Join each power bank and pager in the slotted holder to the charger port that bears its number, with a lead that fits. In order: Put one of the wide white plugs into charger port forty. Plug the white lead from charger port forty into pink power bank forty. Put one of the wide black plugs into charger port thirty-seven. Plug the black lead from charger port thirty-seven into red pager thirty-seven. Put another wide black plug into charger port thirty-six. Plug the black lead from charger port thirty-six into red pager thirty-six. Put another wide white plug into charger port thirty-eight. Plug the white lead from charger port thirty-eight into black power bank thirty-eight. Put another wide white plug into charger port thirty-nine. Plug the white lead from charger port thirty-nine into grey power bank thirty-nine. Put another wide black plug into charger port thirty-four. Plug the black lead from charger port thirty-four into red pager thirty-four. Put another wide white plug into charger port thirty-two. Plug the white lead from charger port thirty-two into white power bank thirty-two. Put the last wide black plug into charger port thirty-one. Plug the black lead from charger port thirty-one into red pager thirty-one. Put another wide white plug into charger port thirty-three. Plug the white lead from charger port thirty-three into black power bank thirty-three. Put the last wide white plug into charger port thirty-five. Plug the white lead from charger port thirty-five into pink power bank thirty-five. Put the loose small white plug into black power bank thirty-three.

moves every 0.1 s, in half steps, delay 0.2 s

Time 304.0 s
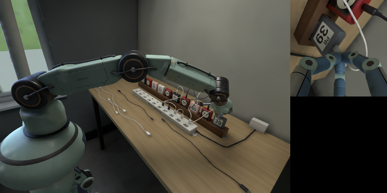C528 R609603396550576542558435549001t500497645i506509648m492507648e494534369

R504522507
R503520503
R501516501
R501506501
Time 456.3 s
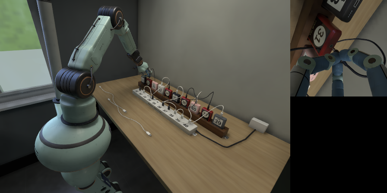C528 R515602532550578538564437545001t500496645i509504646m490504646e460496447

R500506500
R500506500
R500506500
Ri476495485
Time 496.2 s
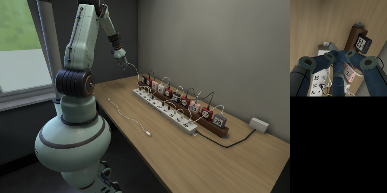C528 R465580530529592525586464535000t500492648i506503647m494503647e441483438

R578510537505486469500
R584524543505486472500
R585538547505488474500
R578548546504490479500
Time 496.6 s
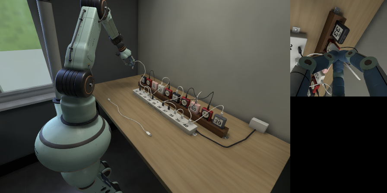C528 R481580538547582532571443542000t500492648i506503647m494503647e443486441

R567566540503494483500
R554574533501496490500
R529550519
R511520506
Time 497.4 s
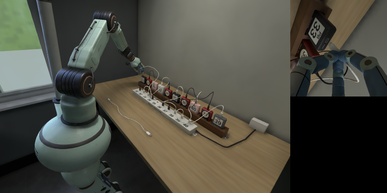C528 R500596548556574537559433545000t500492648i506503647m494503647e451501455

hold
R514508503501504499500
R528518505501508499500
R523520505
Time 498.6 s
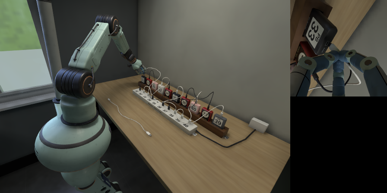C528 R504601549558573536560432543000t500493648i506504647m494503647e452505457

R500498500
R499494499
R497494497
R494496494
R496498496
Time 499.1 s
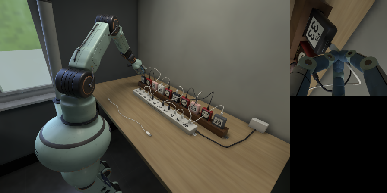C528 R504600549558574536560432543000t500493648i506503647m494503647e452504457

hold
hold
R499502501
hold
R500504500
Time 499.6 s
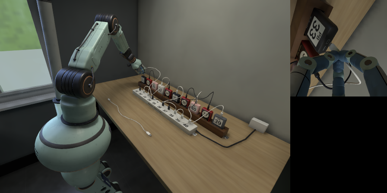C528 R503599548558574536560432543000t500493648i506503647m494503647e452504456

R500506500
R500506500
R500504500
R500504500
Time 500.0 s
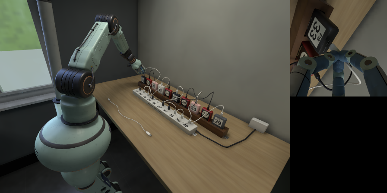C528 R503600549558574536560432543000t500493648i506503647m494503647e452504457

hold
hold
hold
hold
hold
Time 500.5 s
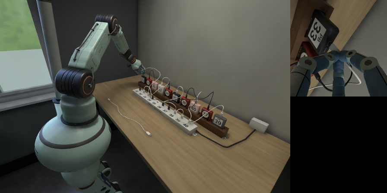C528 R503601549558573536560432543000t500493648i506504647m494503647e452504457

R500504500
R500506500
R499512499
R499516499
R499520499
R499524499
R499528499
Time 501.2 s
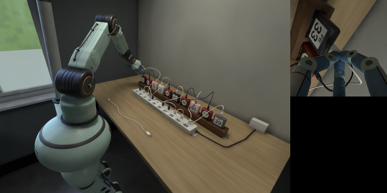C528 R503601548558573536559432542000t500494647i507506648m494506648e452504457

R500528497
R500530497
R500532497t500503498i490488493m510488493
R499532501t500504498i489486492m511487492
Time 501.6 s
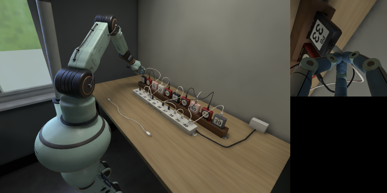C528 R502602548559572537559431542002t500498645i507511649m494510648e451505457

Rt500504498i487485491m512485491
R503530506t500504498i487483491m514484491
R506530506t500504498i486483490m515483490
R504526501t500504497i485482489m516482489
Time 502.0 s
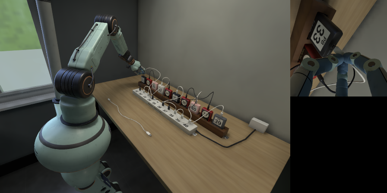C528 R502602548559572537559430541003t500501644i506513648m493512649e451505458

R501522499t500505497i484481488m517481488
R501512499i483481487m518480486
R501504499t500506496i482480486m519480485
R503502500i481481486m520481485
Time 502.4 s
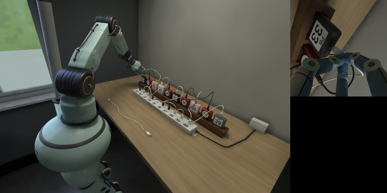C528 R502602548559572537559431542003t500502643i506511648m493511649e451505457

R503502500t500505497i483484488m518484488
Rt500500501i491490494m509490494
Rt500498501i495493496m506493496
R500508500
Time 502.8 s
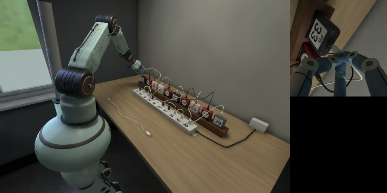C528 R503601548558573536559432543000t500499644i506508648m493508648e452505457

hold
hold
hold
R499506499
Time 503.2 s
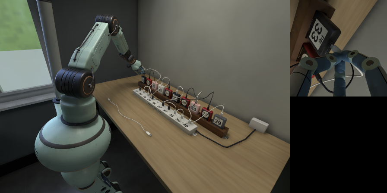C528 R503602548558573536560432543000t500497645i508507649m492507649e452505457

hold
hold
hold
hold
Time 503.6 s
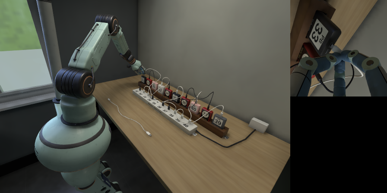C528 R503602548558573536560432543000t500497645i508507649m492507649e452505457

hold
Ri492493495
hold
R500502500
R501500501
R501502501
R500508500
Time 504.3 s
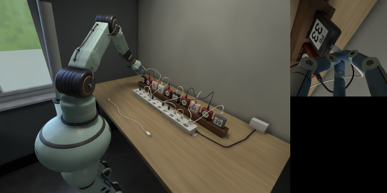C528 R503602548558573536560432543000t500497645i508506648m492506649e452505457

R496512499t500501499
R494518497
R497520497
R499522496m509493495
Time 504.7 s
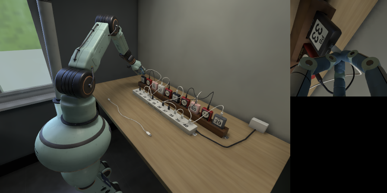C528 R502603548558573536559432543002t500497645i508507649m491507649e452505458

R500516497
R499512496m509495495
R496508499
R496504504
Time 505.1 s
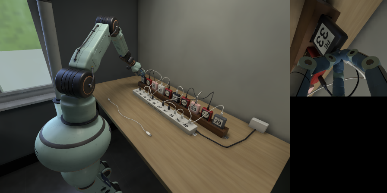C528 R502606548558573536560432543001t500496645i509506649m491505649e452506458

R499502507
R503500506
R503498503
R501494499
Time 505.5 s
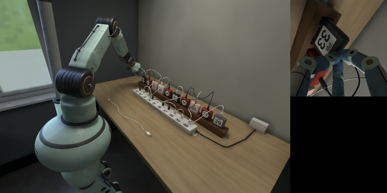C528 R502607548558574536560432543001t500495645i509505648m491504649e452507459

R501484499
R503476500t500503499
R503478500
R503488500
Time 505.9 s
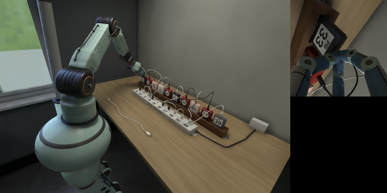C528 R502604548558573536560432543000t500495646i507505648m492504648e452506458

R501494501t500502499
hold
R500502500m507496496
R499504499
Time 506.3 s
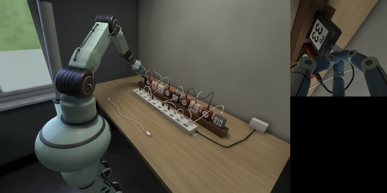C528 R503602548558574536560432543000t500495646i507505648m492504648e452505457

R499504499
Ri494496496
Rt500501499m507497496
hold
Ri494497497
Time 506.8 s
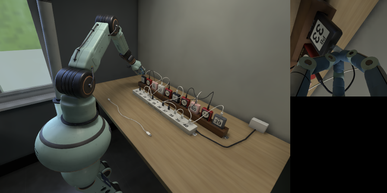C528 R503602548558574536560432543000t500495645i507505647m493504648e452505457

R504498501494500509500t500499500i497498498m504499498
R507496504490500519500t500492501i503502499m498502499
R509494506488500524500t500487501i508505499m493505499
R507494504486500526500t500488501i508505500m492505500
R507494504485500524500m493504500
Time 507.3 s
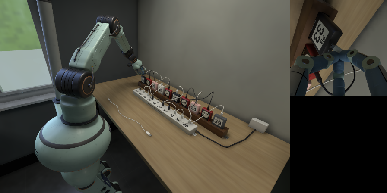C528 R504602549549581531567442547007t500488646i509506646m491506647e454506457

R507494504486500526500t500498500i503501500
R507494507486500526500m499500500
R509496506486500526500t500501500
R509496506486498526500
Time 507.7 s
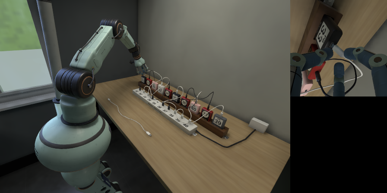C528 R505601550533592522576460551021t500481646i515509647m485510647e459511459

R507496504486498526500i499500500
R504496504490500519500t500501500i499499500
hold
R500500500
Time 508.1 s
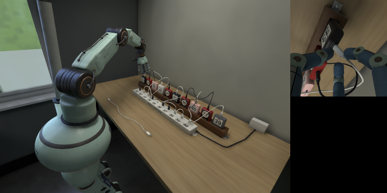C528 R506600550517598514581478555020t500482646i515509646m485509647e463519462

hold
hold
R503502500499502501500
R506504503499504501500
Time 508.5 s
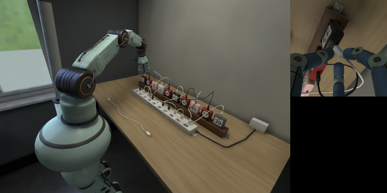C528 R505600550516598513581479555019t500483646i515508646m485509647e464522463

R507508504497504503500
R507506504497504503500
R507506504497506503500
R507506504497506503500
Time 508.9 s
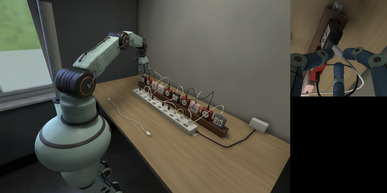C528 R507601551515598511583482553019t500483646i515508646m485509647e465525464

R504506504
hold
R500500500
hold
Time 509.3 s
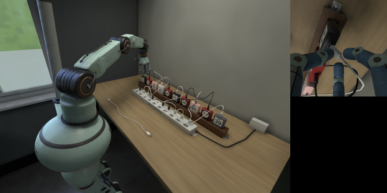C528 R508602552513599509585484551019t500483646i515508646m485509647e466531466

hold
Rt500504500i496498500m505497499
R503500500
Rt500504500i496498500m505497500
Rt500504500i496497500m504497500
Rt500504500i496497500m504497500
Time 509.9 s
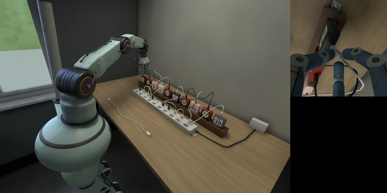C528 R508602552513599509585484551011t500486646i512507647m489507646e466531466

Rt500504500i496497500m505497500
Rt500504500i495497500m505497500
R500502500t500504500i499500499m505497499
Rt500505500m507496499
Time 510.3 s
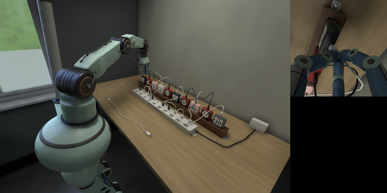C528 R508602552513599509585484551003t500491646i509505647m492505647e466531466

Rt500503498i492496496m507496496
Rt500505497i488494495m510494494
Rt500505497i488493495m510493494
hold
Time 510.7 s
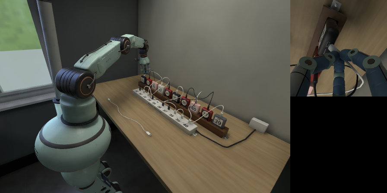C528 R508602552513599509585484551000t500494647i509505647m494505648e466531466

hold
hold
hold
hold
R501498501
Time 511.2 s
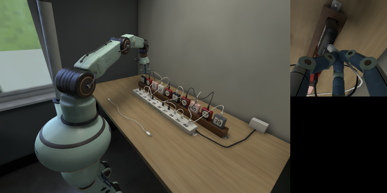C528 R508602551513599509585484551000t500494646i507503648m494503648e466531466

R504494504
R504494504503500497500
R501494501506500494500m510495494
R496490499510496487500
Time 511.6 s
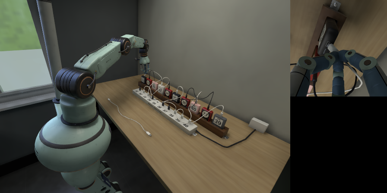C528 R509601552514599509585483551000t500494646i506503648m494503648e466532466

R490492493514494480500
R486492492518494476500
R486492489519492474500t500506497i489494494m511494493
R486494489519492474500
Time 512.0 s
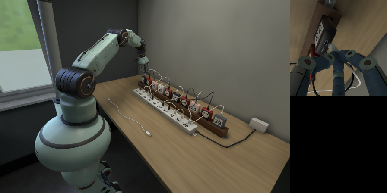C528 R508599551527594520579467551000t500494646i506503648m494503648e462516461

R484494490519492474500i491495495m510494494
R484494490519492474500
R484494490518492473500
R486496489518492473500
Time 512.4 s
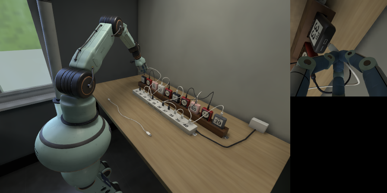C528 R505598550542584535568445549000t500494646i506503648m494503648e456503455

R486496492518492476500
R490496496513496484500
R497498500
hold
